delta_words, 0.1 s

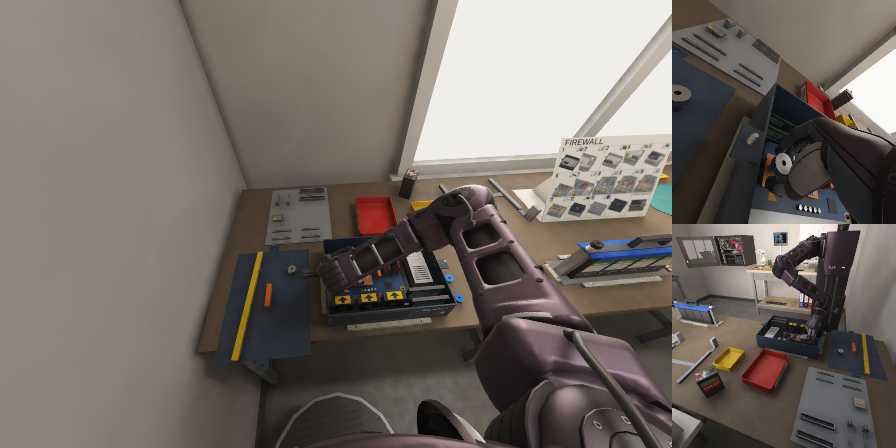R 9 600 336, -2 100 -1, 26 2 97, 28, tips 13 19 105, 21 59 105, 6 60 105, -8 35 49, -18 34 45. Base. Head -12 48. Camera 656, 0 74 67, 100 0 0

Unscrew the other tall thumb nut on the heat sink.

R right 2 up 2 away 3 cw 25 tipright 1 close 1t499500500i499501500m500499500r500499501l500500502 B500500500
